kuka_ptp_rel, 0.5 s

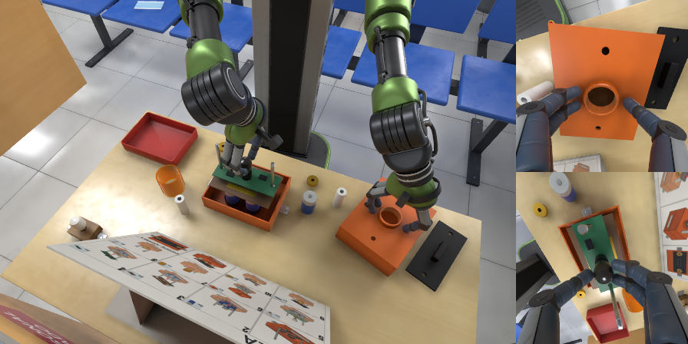R joints -26 26 59 27 -109 50, 508 34 148, 5 -2 -100, 93 -35 6, 24, tips 0 -21 143, 12 21 146, -12 20 145. L joints 11 6 73 -36 -58 -115, 515 361 74, 0 -1 -100, 46 89 -1, 59, tips 0 39 145, 12 -37 146, -12 -38 146. Torso joints 806. Base. Camera 888 181 693, -54 -17 -82, -28 96 -2

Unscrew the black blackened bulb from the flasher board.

R: PTP_REL {A1 0.54, A2 -10.61, A3 15.50, A4 3.49, A5 31.08, A6 53.01}
R: GRIP(39.1)
R: SET_thumb({thumb_x 0.0, thumb_y -6.7, thumb_z 2.0})
R: SET_index({index_x 0.0, index_y 4.8, index_z 0.0})
R: SET_middle({middle_x 0.0, middle_y 5.5, middle_z 1.0})
L: PTP_REL {A1 0.02, A2 0.02, A3 -0.05, A4 0.01, A5 0.02, A6 -0.01}
L: GRIP(59.9)
